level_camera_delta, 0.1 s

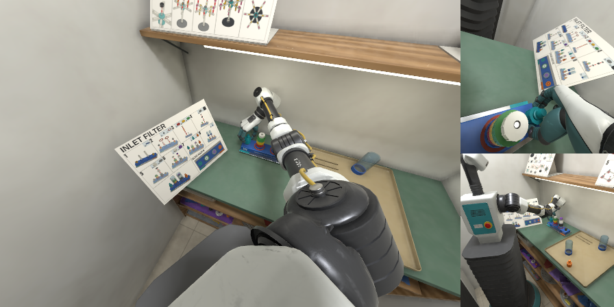R 100 595 590, 0 100 0, -93 0 -37, 35, tips 15 22 124, 24 72 125, 6 72 125, -10 40 66, -21 39 60. Base. Head -38 50. Camera 669, 0 78 63, 100 -1 0

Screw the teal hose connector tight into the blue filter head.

R500500500500500500494t500505500i500497499m500497500r500500499l500500500
